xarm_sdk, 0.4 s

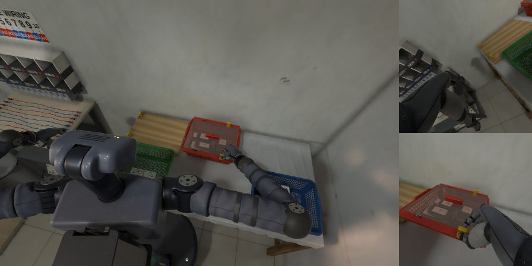R 365 -402 880, 19 46 -87, 96 -27 7, 1, tips 16 36 124, 16 59 125, 7 45 63, -10 43 56, -22 42 51. L 360 411 992, 0 0 -100, -98 20 0, 96, tips 15 12 123, 21 -106 124, 4 -106 125, -13 -107 122, -28 -104 102. Base. Camera -150 -250 1780, 60 -2 -80, -1 -100 2
right.set_servo_cartesian([364.7, -402.2, 880.2, 175.6, -29.4, 76.4])
right.set_gripper_position(11)
right.move_thumb(16.5, 35.7, 123.6)
right.move_index(16.1, 58.9, 125.4)
right.move_middle(6.8, 44.9, 62.6)
right.move_ring(-9.9, 42.7, 56.1)
right.move_little(-21.8, 41.8, 51.0)
left.set_servo_cartesian([359.9, 411.3, 992.1, -179.9, -0.2, -101.7])
left.set_gripper_position(850)
left.move_thumb(15.1, 12.0, 123.1)
left.move_index(21.1, -105.7, 124.2)
left.move_middle(4.0, -106.2, 125.3)
left.move_ring(-12.5, -106.9, 121.5)
left.move_little(-28.1, -104.4, 102.2)
base.move(0.0, 0.0, 0.0)

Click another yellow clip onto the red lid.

right.set_servo_cartesian([364.3, -400.0, 880.1, 175.0, -29.5, 76.6])
right.set_gripper_position(0)
right.move_thumb(16.5, 45.0, 120.5)
right.move_index(17.6, 48.2, 121.6)
right.move_middle(6.0, 45.0, 62.7)
right.move_ring(-10.0, 42.8, 55.8)
right.move_little(-21.1, 41.0, 51.8)
left.set_servo_cartesian([359.9, 411.4, 992.0, -179.9, -0.2, -101.7])
base.move(0.2, -0.1, 0.0)
